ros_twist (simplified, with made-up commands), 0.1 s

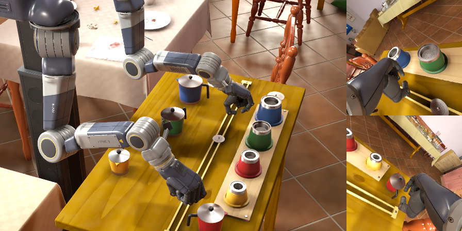R 483 -300 113, 0 0 -100, 100 0 0, 5, tips 18 32 106, 18 62 108, 7 43 74, -10 40 66, -21 39 60. L 494 200 69, 0 -1 -100, -74 -67 0, 6, tips 17 -32 107, 18 -63 108, 6 -43 74, -10 -40 66, -21 -39 60. Base. Camera 825 -1300 1159, -29 76 -59, 93 36 0

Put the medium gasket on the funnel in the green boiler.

right_twist: {linear: {x: 0.000, y: 0.000, z: 0.000}, angular: {x: 0.00, y: 0.00, z: 0.00}}
right_gripper: {position: 0.005}
right_thumb: {thumb_x: 0.000, thumb_y: 0.000, thumb_z: 0.000}
right_index: {index_x: 0.000, index_y: 0.000, index_z: 0.000}
right_middle: {middle_x: 0.000, middle_y: 0.000, middle_z: 0.000}
right_ring: {ring_x: 0.000, ring_y: 0.000, ring_z: 0.000}
right_little: {little_x: 0.000, little_y: 0.000, little_z: 0.000}
left_twist: {linear: {x: -0.064, y: 0.256, z: -0.025}, angular: {x: -0.07, y: -0.02, z: 0.95}}
left_gripper: {position: 0.006}
left_thumb: {thumb_x: 0.000, thumb_y: 0.000, thumb_z: 0.000}
left_index: {index_x: 0.000, index_y: 0.000, index_z: 0.000}
left_middle: {middle_x: 0.000, middle_y: 0.000, middle_z: 0.000}
left_ring: {ring_x: 0.000, ring_y: 0.000, ring_z: 0.000}
left_little: {little_x: 0.000, little_y: 0.000, little_z: 0.000}
cmd_vel: {linear: {x: 0.000, y: 0.000}, angular: {z: 0.00}}
